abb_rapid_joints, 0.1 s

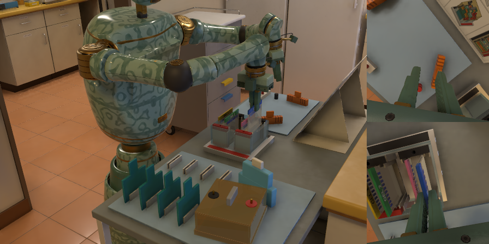R joints 99 1 -82 72 -132 116 -56, 518 57 175, -1 5 -100, 100 -2 -1, 4. L joints 74 59 -49 114 129 -142 -43, 484 335 190, 14 10 -98, 58 -81 0, 24. Torso joints 261. Base. Camera 1043 -1094 725, -53 73 -43, 82 57 -5
T_ROB_R: MoveAbsJ [98.8,0.6,-82.3,72.4,-131.6,115.6,-55.8], vmax, fine, tool0;
T_ROB_R: g_MoveTo 4.3;
T_ROB_L: MoveAbsJ [73.6,59.1,-48.8,114.4,129.0,-142.3,-43.2], vmax, fine, tool0;
T_ROB_L: g_MoveTo 23.6;
Set_torso [261.2];
Set_base [0.0,0.0,0.0];

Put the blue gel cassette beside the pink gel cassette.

T_ROB_R: MoveAbsJ [98.5,-1.8,-84.6,69.7,-132.3,115.5,-56.1], vmax, fine, tool0;
T_ROB_R: g_MoveTo 0.3;
Set_base [0.2,0.2,0.0];
